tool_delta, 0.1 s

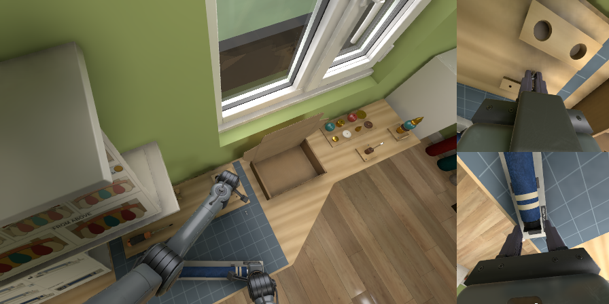R 95 918 -162, -1 100 1, -1 -1 100, 46. L 0 966 174, 0 100 0, 78 0 63, 10. Base. Head 0 69. Camera 987, 0 93 36, 100 0 0

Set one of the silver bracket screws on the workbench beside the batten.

R500500482500500500500 L500500492500500500491 B500500500 E499500
